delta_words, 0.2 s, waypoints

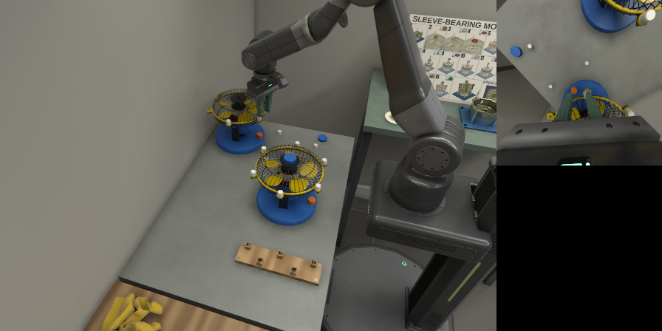R 40 683 976, 0 100 0, -75 0 -67, 24. Base. Camera 862, -1 69 72, 100 2 0

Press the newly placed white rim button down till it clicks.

R down 4 tipaway 0 B500500500
